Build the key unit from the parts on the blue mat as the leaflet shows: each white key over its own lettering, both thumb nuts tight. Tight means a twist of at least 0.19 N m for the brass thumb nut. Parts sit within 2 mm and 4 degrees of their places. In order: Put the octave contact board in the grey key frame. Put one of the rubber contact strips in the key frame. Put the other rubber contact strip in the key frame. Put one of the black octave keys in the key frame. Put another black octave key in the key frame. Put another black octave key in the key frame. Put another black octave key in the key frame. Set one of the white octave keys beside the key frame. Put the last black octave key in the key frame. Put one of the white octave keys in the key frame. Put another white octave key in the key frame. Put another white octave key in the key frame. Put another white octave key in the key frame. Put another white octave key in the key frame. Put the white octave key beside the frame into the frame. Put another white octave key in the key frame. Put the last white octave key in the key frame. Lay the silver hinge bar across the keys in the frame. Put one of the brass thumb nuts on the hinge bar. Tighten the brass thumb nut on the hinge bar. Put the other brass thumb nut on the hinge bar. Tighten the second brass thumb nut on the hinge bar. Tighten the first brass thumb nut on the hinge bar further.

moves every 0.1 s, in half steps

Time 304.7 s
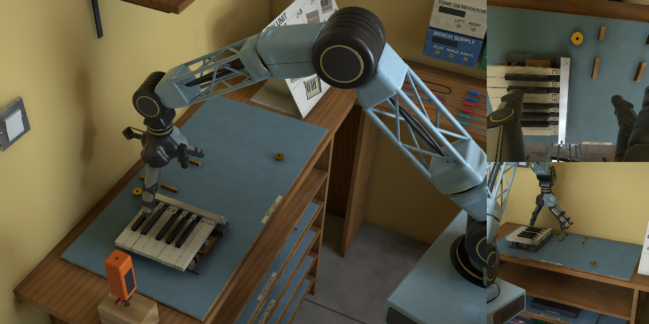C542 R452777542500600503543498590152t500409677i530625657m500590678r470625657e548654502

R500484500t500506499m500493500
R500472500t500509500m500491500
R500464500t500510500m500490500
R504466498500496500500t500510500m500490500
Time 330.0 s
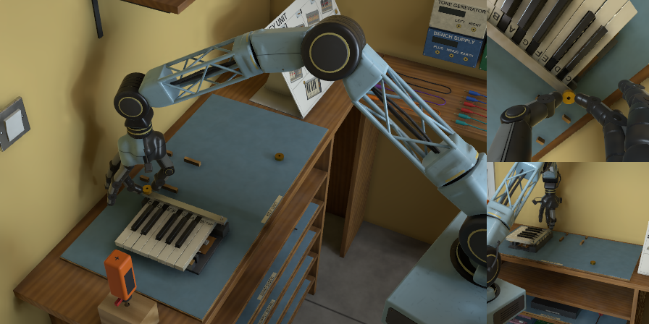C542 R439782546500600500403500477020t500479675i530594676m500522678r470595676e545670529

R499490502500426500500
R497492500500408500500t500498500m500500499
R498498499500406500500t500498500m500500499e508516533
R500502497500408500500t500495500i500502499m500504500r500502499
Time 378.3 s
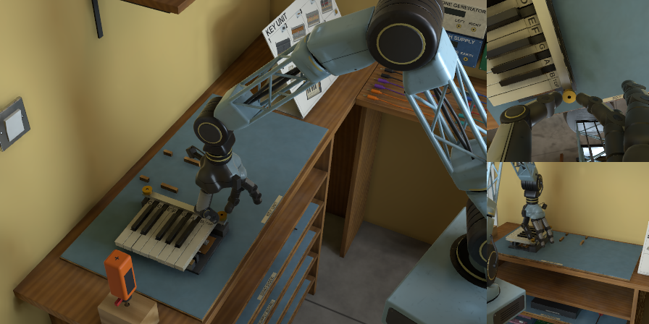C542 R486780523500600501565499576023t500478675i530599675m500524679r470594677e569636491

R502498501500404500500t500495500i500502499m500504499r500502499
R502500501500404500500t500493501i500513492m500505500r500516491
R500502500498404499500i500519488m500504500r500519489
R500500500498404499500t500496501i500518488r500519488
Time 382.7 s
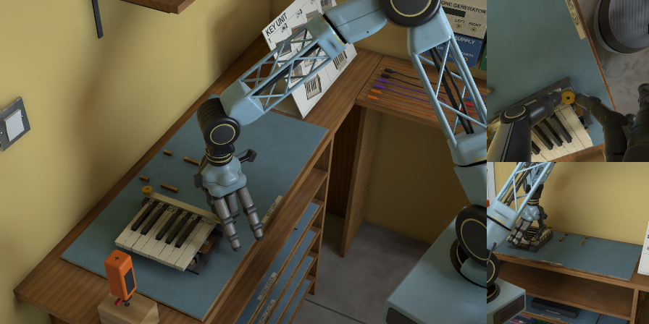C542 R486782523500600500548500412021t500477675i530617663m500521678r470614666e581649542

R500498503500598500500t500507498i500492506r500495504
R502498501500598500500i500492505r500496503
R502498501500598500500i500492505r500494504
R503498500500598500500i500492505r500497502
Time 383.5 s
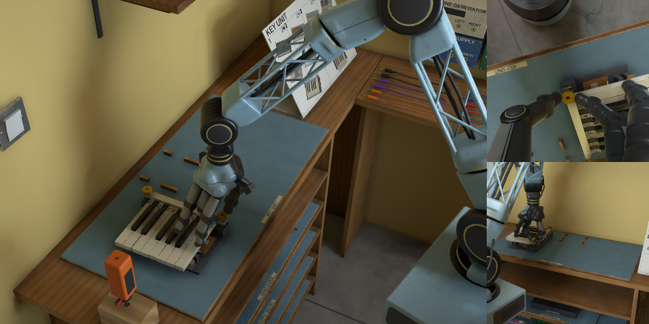C542 R487782523500600500429500430020t500478675i530599674m500521678r470607671e577640523

R503498497500596500500
R503498497500596500500
R501498496500598500500e492492467
R501498496500598500500
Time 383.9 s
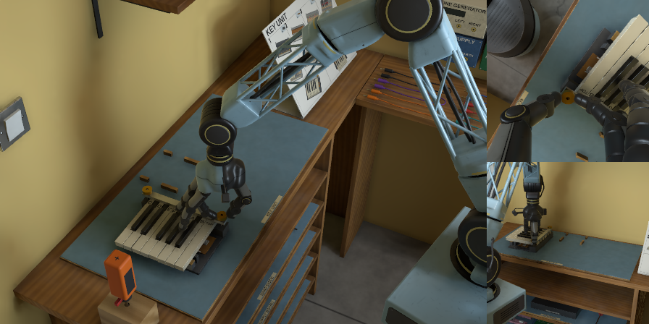C542 R487782523500600500400500499020t500477675i530595676m500521678r470601675e575638515

R500498497500598500500
R500498497500598500500
R498498496500598500500
R498498496500596500500
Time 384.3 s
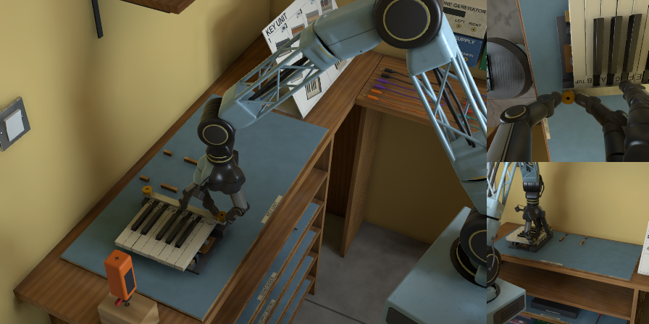C542 R487782523500600500422500563020t500477675i530595676m500521678r470601675e573637508

R498498496500596500500
R498498496500598500500
R498498496502598501500
R497498497502598501500
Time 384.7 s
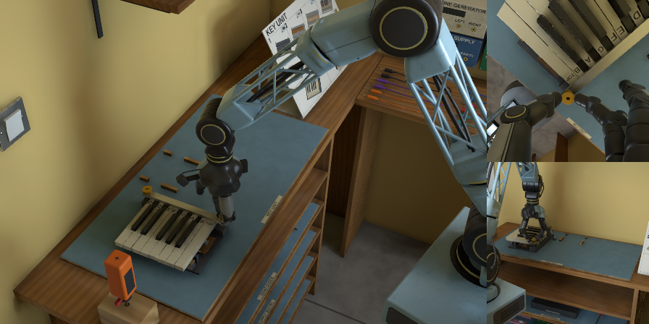C542 R487782523501600500471500596020t500478675i530595676m500521678r470601675e571636501

R497498497500598503500
R497498497499598502500
R497498497500596500500
R497498497500596500500
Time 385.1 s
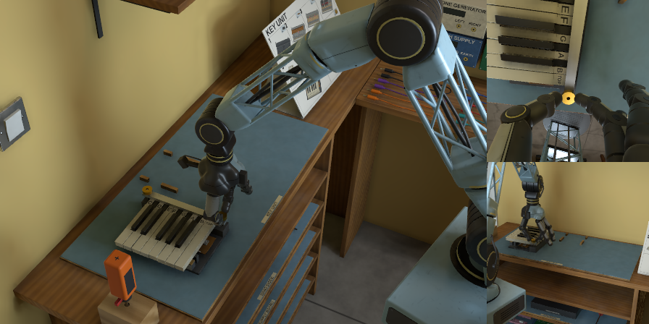C542 R487782523500600500545500589020t500478675i530595676m500522678r470601675e569636494

R497498497500598500500
R497500500500598500500
R496500499500592500500e488504474
R497500500500560500500
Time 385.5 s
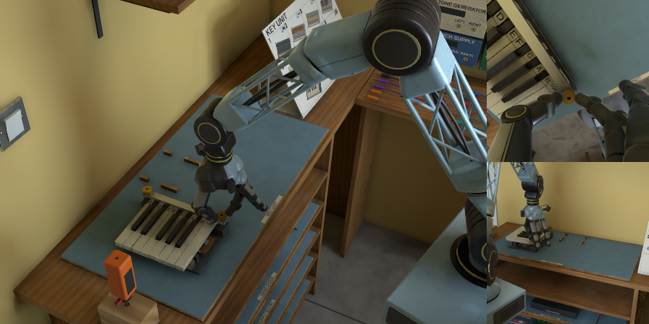C542 R486782523500600500590500543020t500479675i530595676m500523678r470601675e566636488

R498500499
Rm500486496r500507496
R498500499
hold
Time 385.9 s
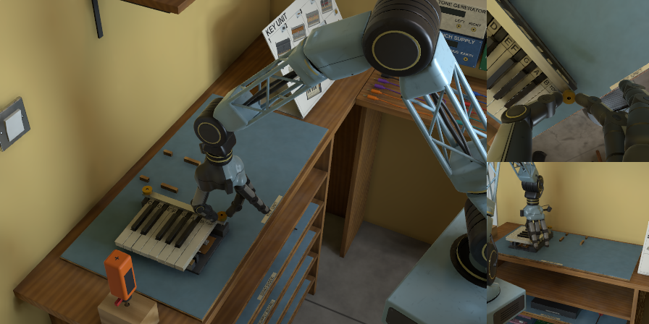C542 R486782523500600500592500539020t500479675i530595676m500522679r470605672e566636487

R498500499501496498500t500502499m500493498r500501500
R498500499503490500500t500501500m500500499r500496503
R500498500503468500500t500499500m500501500
R500492500500436500500
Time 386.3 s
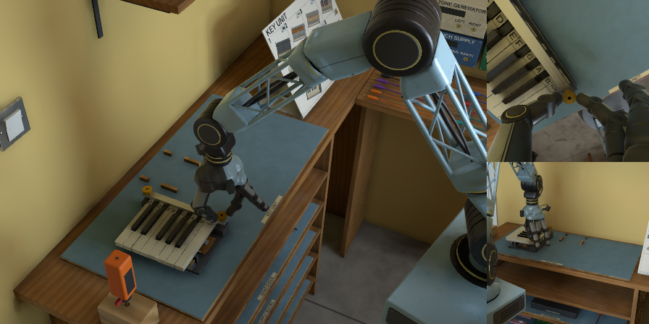C542 R486782523500600501589500547022t500479675i530595676m500524679r470603673e567636487

R502492501498414499500t500498500m500500499
R502494501498404499500t500497500i500502499m500501500r500502499
R503500500500404500500t500494500i500507497m500504500r500506496
R502500501500404500500t500493500i500515492m500504500r500513492
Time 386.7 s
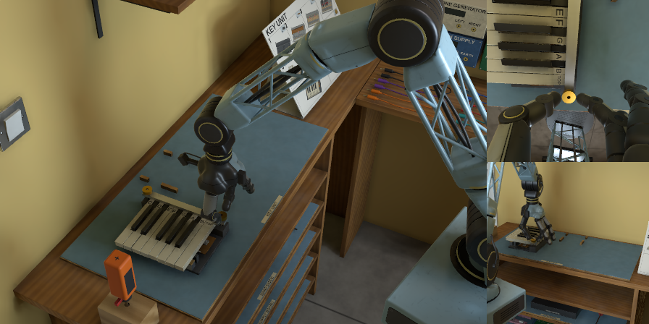C542 R486780523500600501544499590026t500476675i530597675m500525678r470603674e569635493

R502500501500404500500t500494501i500517490r500517488
R502500501498404499500i500516490r500515489
R503500500498404499500i500514490r500510492
R502500501498406499500i500511492r500507494
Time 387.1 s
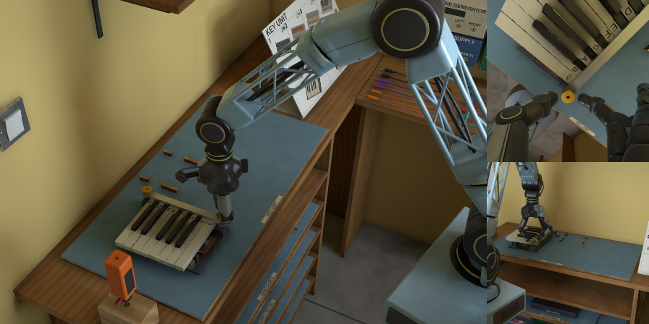C542 R487781523500600501470500595034t500471676i530619662m500528678r470620661e571635499

R500500500500406500500t500499500i500507494
R500500500500406500500r500504496e511504539
R500500500500404500500
R500500503498406499500i500501499r500502498
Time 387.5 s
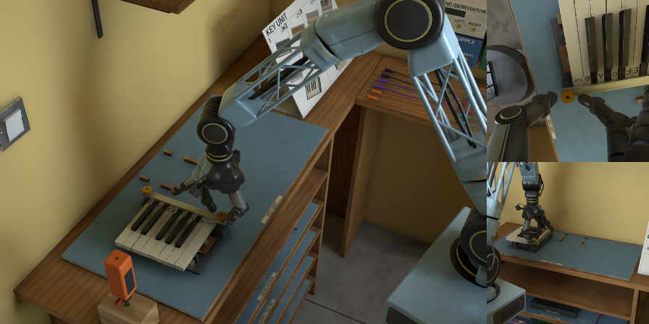C542 R487781523500600501418500557035t500470676i530624657m500528678r470621660e573636506

R500500500498406499500r500503497
R500500500498406499500
R502500501500404500500r500504496
R500500500500404500500
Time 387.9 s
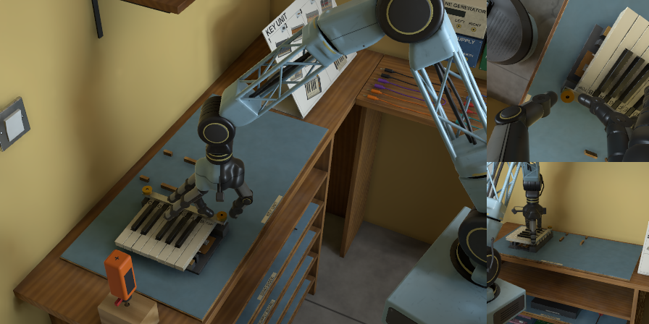C542 R487781523500600500400500502035t500470676i530624657m500528678r470621660e575637513

R500500500500406500500r500503497
R500500500498406499500
R502500501498406499500
R500500500498406499500r500503497
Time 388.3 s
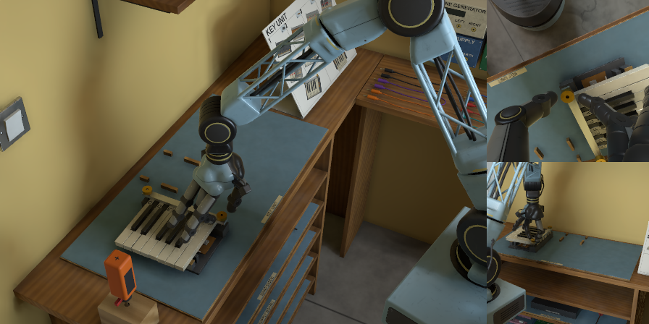C542 R487781523501600500425500433035t500470676i530624657m500528678r470620661e577639520

R500500500500406500500e510516546
R500500500500404500500r500503497
R502500501500404500500r500503497
R500500500500406500500r500503497
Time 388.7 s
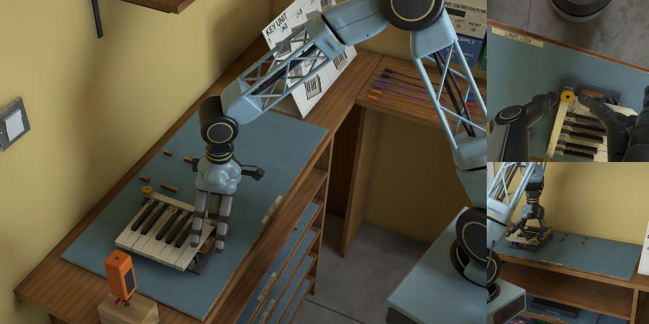C542 R487781523501600500475500403035t500470676i530624657m500528678r470618662e579642529

R498500499500406500500r500506494
R499502502498406499500
R500502500498404499500
R500504500499404502500
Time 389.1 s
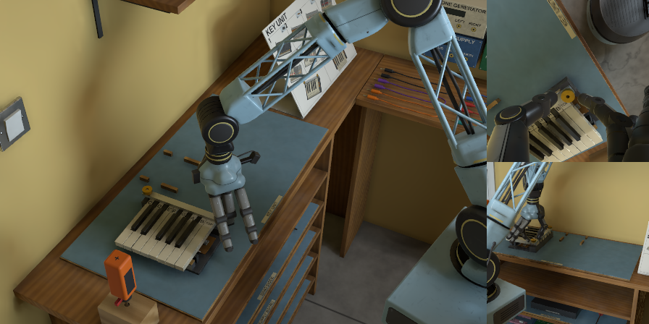C542 R487781523501600500548499412035t500470676i530624657m500528678r470619662e581647538

R500506500499404502500
R500508500500406500500e507536553
R500508500500426500500e504532544
R500504500500460500500
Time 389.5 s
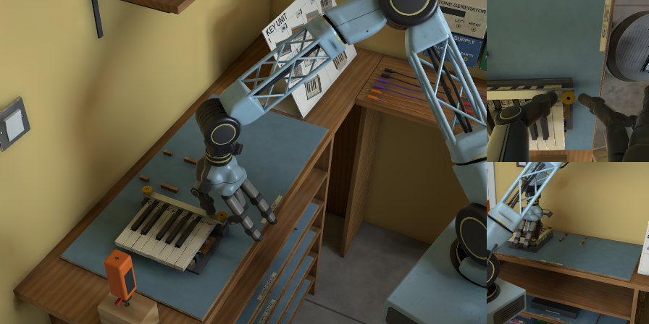C542 R487782523500600500588499452035t500470676i530624657m500528678r470619662e582653548

hold
hold
hold
R500500500500502500500t500502500m500498500
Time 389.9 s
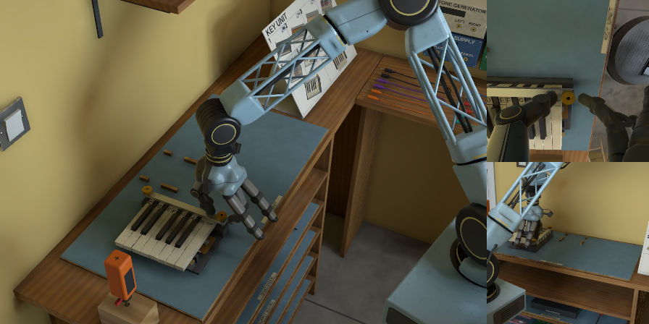C542 R487782523501600500589499454035t500470676i530624657m500528678r470619662e583654549

R498500499500504500500t500505500m500495500
R498500499500506500500t500505500m500495500
R500500500500506500500t500505500m500495500
R500500500500510500500t500505500m500495500
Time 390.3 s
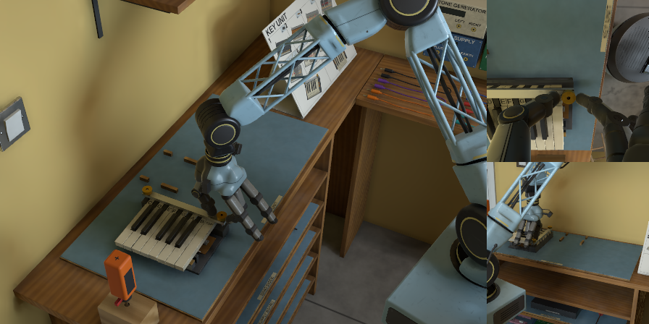C542 R487782523501600500587499451025t500475676i530624657m500524678r470619662e582654548

R499500502500516500500t500501500m500498500
R499498502500528500500t500502499i500498502m500494498r500504496
R500500503502544501500t500505498i500493506m500490496r500501500
R502500501502566501500t500506497m500488495r500496503
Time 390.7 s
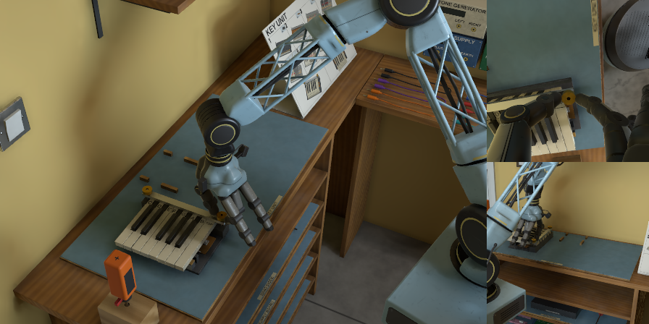C542 R486783523500600500573500431021t500477675i530621660m500522678r470619662e582652545

R500498500500586500500i500492506r500494505
R500498500500596500500t500506498i500492506m500488496r500492506
R502498501500598500500i500492506m500489497r500492505
R502498501500598500500i500492505r500494504
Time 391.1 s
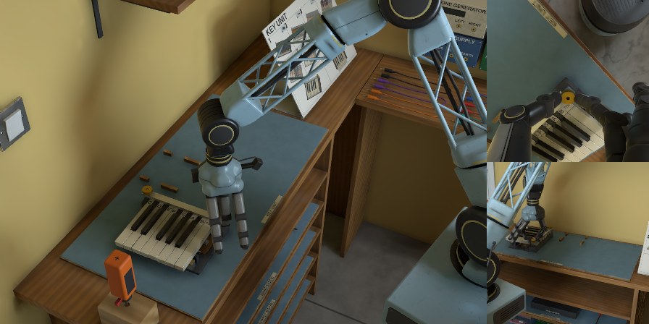C542 R487783523500600500515500401020t500477675i530612667m500520677r470609669e580646536

R502498501500598500500i500492505m500490497r500494504
R502498501500598500500i500492505r500493504e493480459
R503498500500596500500i500492505r500495503
R503498500500596500500i500492504
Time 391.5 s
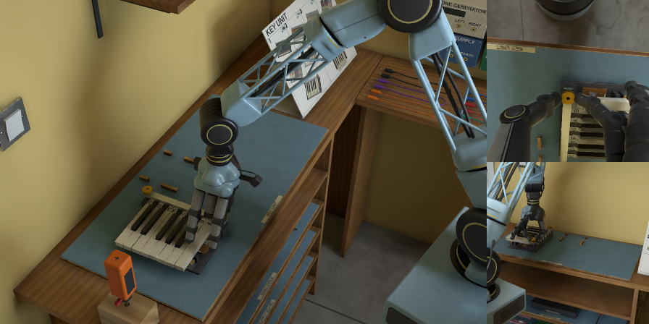C542 R487782523500600500449500414019t500478675i530602673m500521678r470603673e578642527

R501498498500598500500r500497501
R501498498500598500500
R501498498500598500500t500507498i500496501
R501498498502598501500r500496502
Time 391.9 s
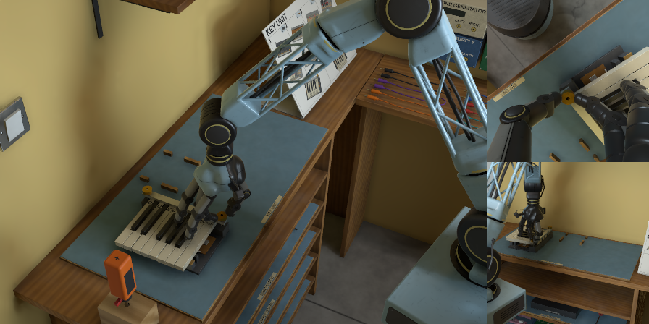C542 R487782523500600500406500465019t500478675i530595676m500520678r470599674e576639518

R501498498502598501500
R501498498500596500500
R500498497500596500500
R500498497500598500500
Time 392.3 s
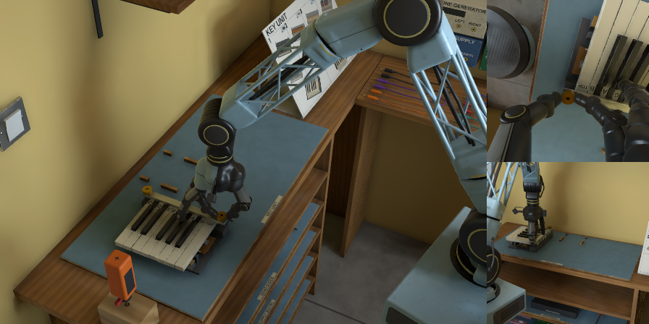C542 R487782523500600500405500532019t500478675i530594676m500521678r470596676e574637510

R500498497500598500500
R500498497500598500500e494496471
R500498497500598500500
R498498499502598501500
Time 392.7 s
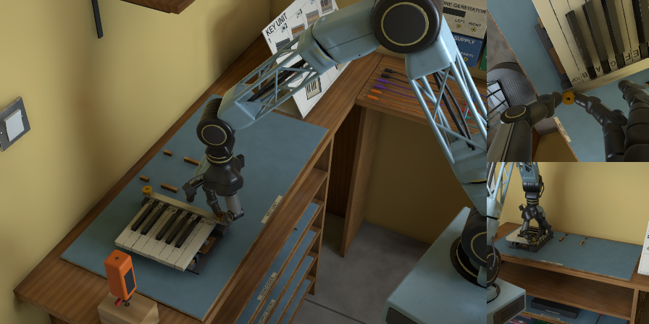C542 R487782523500600500447500585019t500478675i530594676m500521678r470596676e572636504

R498498499502596501500
R498498499502596501500
R498498499500598500500
R498498499500598500500
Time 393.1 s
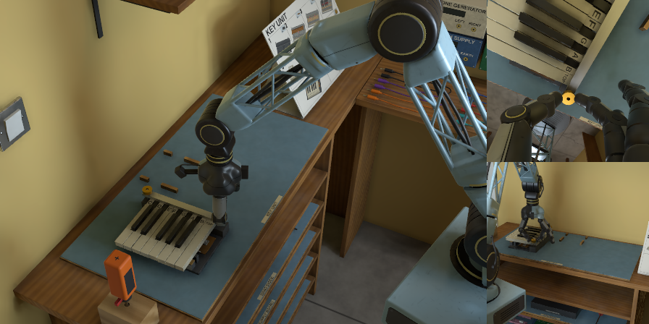C542 R487782523500600500513500599019t500479675i530594676m500521678r470596676e570636497

R498498499500598500500
R498498499502598501500
R498498499502598501500
R498498499500598500500t500505499m500488496r500499500
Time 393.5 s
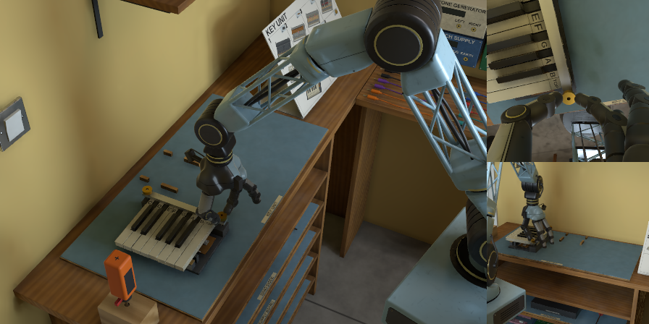C542 R486782523500600500573500569019t500479675i530594676m500522678r470596676e567636490

R497500500500590500500
R497500500500560500500r500499500
Rt500504498
hold
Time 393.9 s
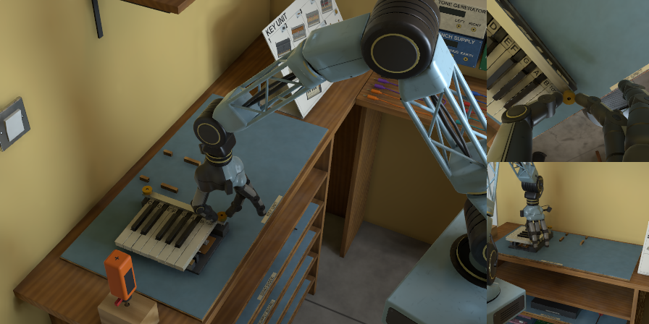C542 R486782523500600500592500539019t500479675i530594676m500522678r470595676e566637486

Rm500487495
hold
R500498500500496500500t500502500m500493498
R501498498500490500500t500500501m500500501
R501496498500468500500t500499500m500501500
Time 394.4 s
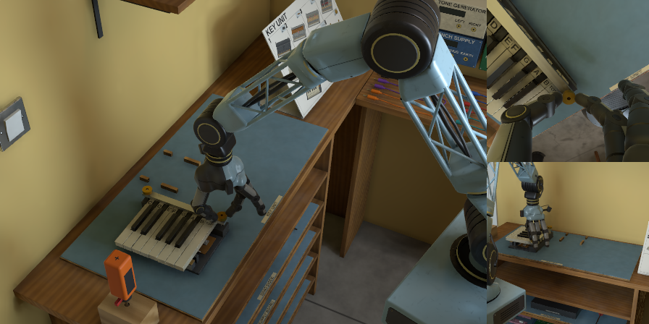C542 R486782523500600500591500541021t500479675i530594676m500523679r470595676e566637486

R501492498500436500500
R503492500500414500500t500499499m500500499
R502494501500404500500t500498500i500502499m500501500r500502499
R502498501500404500500t500494500i500506498m500505499r500505497e513498537
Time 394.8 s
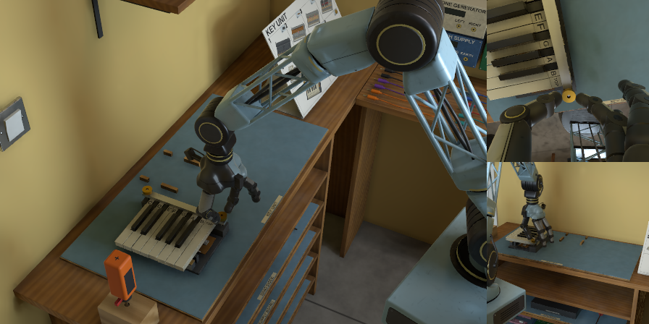C542 R487781523500600500558500581023t500478675i530594676m500524679r470595676e568636490

R502500501500404500500t500493501i500517491r500516491
R502500501500404500500i500520489m500503500r500520488
R500500500500404500500t500496500i500519488m500501500r500519488
R500500500500406497500i500513490r500514490
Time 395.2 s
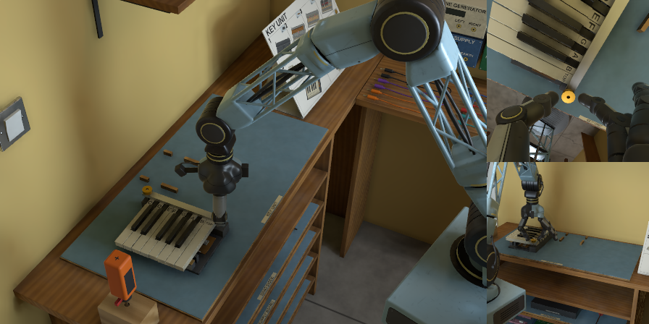C542 R487781523500600501503499600033t500472676i530612667m500528678r470612667e571635497

R502500501500406497500t500498500i500509493r500509493
R502500501498406499500i500506495r500506495
R502500501499406502500
R502500501500406500500
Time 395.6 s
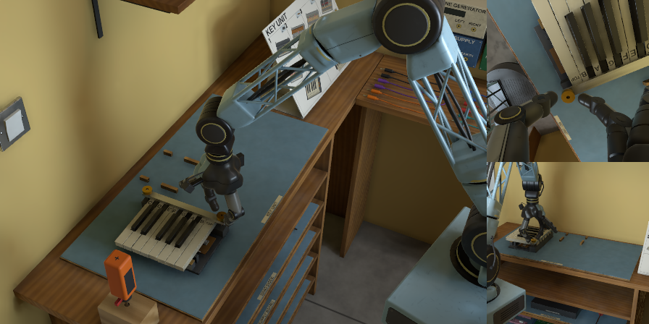C542 R487781523500600500435500576035t500470676i530624657m500528678r470624658e572636503

R500500500500404500500
R498500499498404499500e509508542
R500500500498406499500
R502500501500406500500
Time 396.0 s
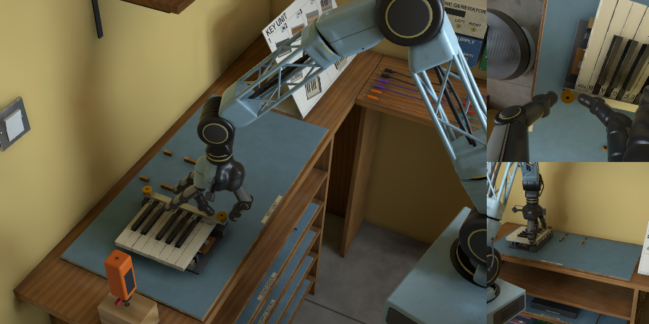C542 R487781523500600500402500519035t500470676i530624658m500528678r470624657e575637511

R500502500500406500500
R500500500498406499500
R500500503498406499500
R499500502500404500500
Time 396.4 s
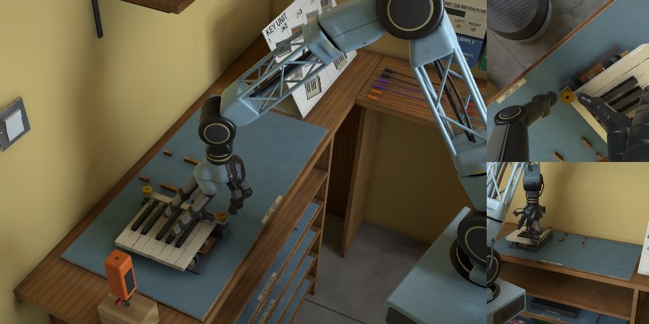C542 R487781523500600500408500462035t500470676i530624658m500528678r470624657e576639518

R500502500500404500500
R500500500500406500500
R500500500500406500500e512516547
R500500500500406500500
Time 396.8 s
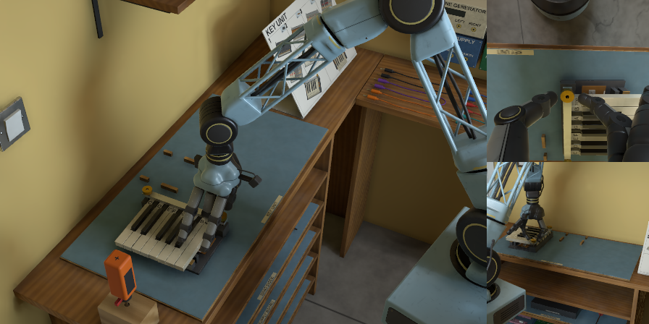C542 R487781523500600500459500409035t500470676i530624658m500528678r470624657e578641526

R500502500498406499500
R500500500498406499500
R500500500500406500500
R500502500500404500500
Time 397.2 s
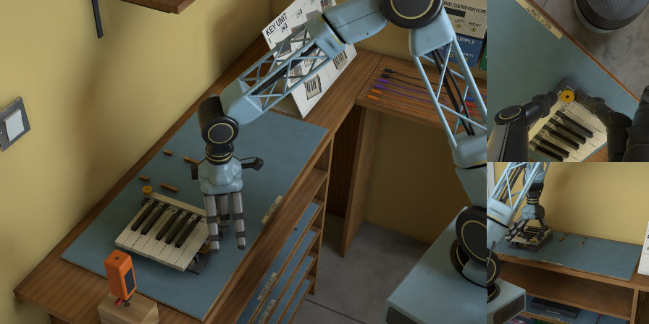C542 R487781523501600500516500401035t500470676i530624658m500528678r470624657e580645535

R500504500500404500500
R500506500500406500500
R500506500500406500500
R500506500500424500500
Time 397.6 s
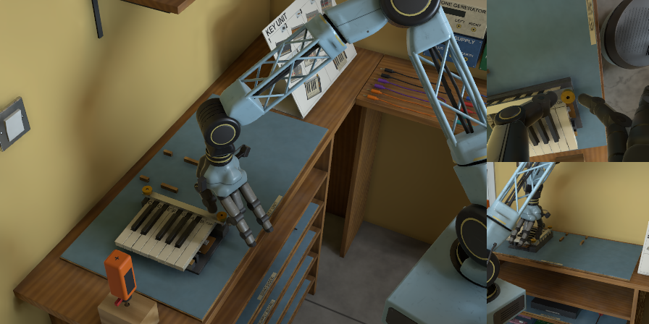C542 R487782523500600500574500432035t500470676i530624658m500528678r470624657e582651544

R500504500500460500500e505520528
hold
hold
R500500500
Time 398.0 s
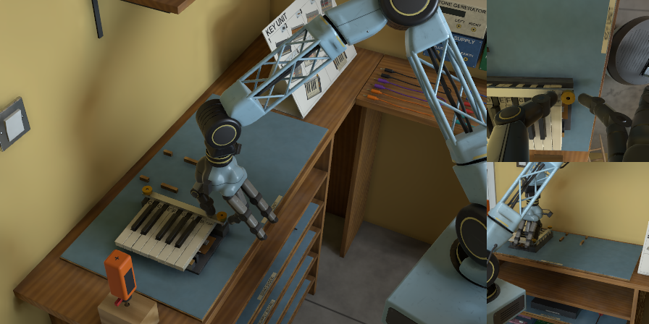C542 R487783523500600500589500454035t500470676i530624658m500528678r470624657e582653548

Rt500501500m500498500
Rt500505500m500495500
R500500500499502502500t500508500
R499500502499504502500t500504500m500495500
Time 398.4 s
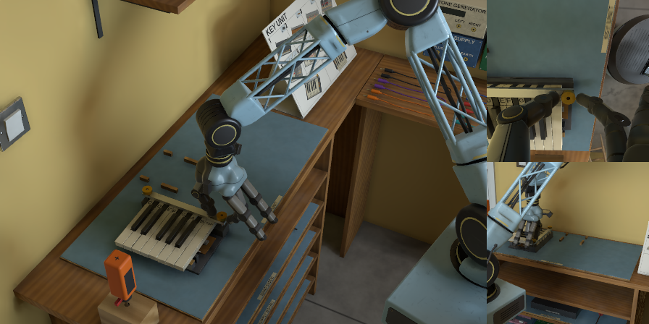C542 R487783523500600500588500453026t500475676i530624658m500524678r470624657e582653548

R499500502500508500500t500504500m500495500
R499500502500510500500t500504500m500495500
R500500500500516500500t500502500m500496499r500499501
R500500503500528500500t500503499i500497502m500492497r500495505
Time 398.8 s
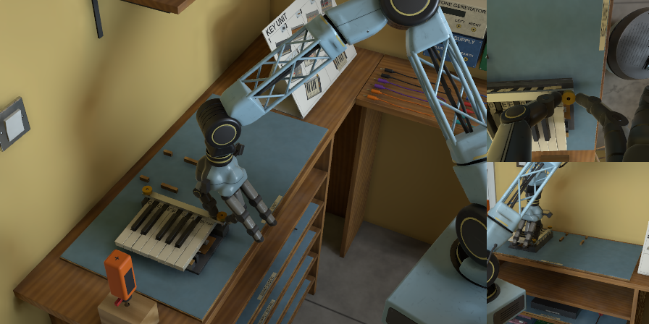C542 R487783523500600500583500445022t500477676i530624658m500522679r470624658e582653547

R499500502500544500500t500505497i500492506m500488495r500493506
R499498502500566500500t500505498i500490508r500492506
R500498500500586500500t500506498i500493505m500487496r500492506
R500498500500596500500i500496502m500488496r500492506
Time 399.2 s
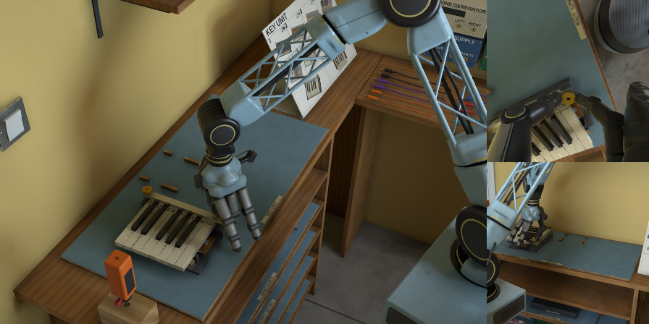C542 R487783523500600500548500412020t500478675i530608670m500521678r470614665e581649541

R502498501500598500500i500499501r500492505
R500498503500598500500t500507498r500492505
R502498501500598500500i500503498r500492505
R502498501500598500500r500492505
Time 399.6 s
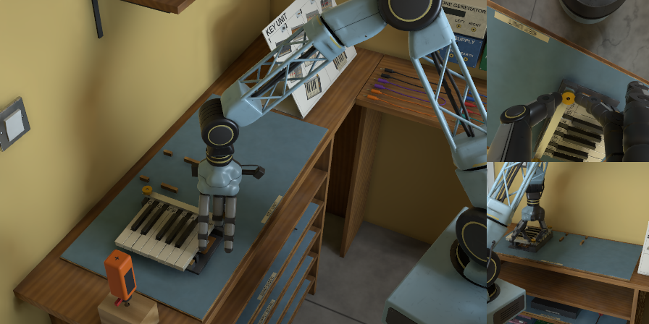C542 R487783523500600500481500402020t500478675i530607671m500521678r470605672e579644531

R502498501500598500500r500492504
R500498500500598500500
R501498498500598500500
R501498498500598500500r500496502
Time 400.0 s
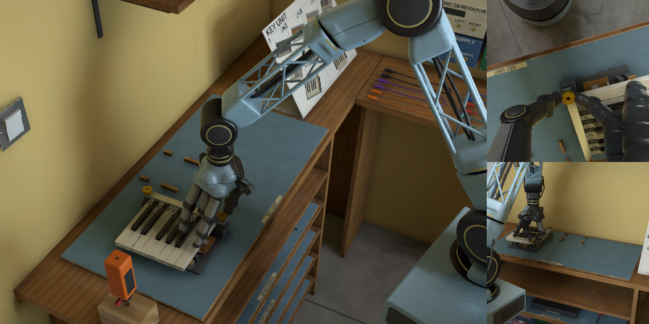C542 R487783523500600500429500430020t500478675i530606672m500521678r470598675e577640522

R501498498500596500500
R501496498500596500500
R501498498500598500500e492492467
R501498498500598500500
